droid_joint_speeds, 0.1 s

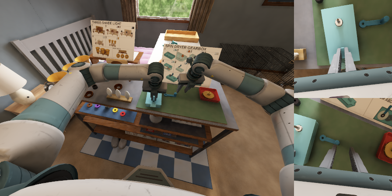R joints 75 38 -71 113 -115 94 61, 641 -162 96, 33 5 -94, 14 -99 -1, 42. L joints 80 20 -85 112 -113 96 90, 576 20 62, 26 0 -96, 0 -100 0, 11. Torso joints 696. Base. Camera 134 9 562, 66 9 -75, 13 -99 0

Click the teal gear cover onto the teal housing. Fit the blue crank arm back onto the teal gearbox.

[0.00, -0.01, 0.00, -0.02, 0.00, -0.01, -0.01, 0.67, -0.06, -0.03, -0.01, -0.17, 0.07, -0.03, -0.09, 1.00, -0.001, 0.000, 0.000, 0.00]
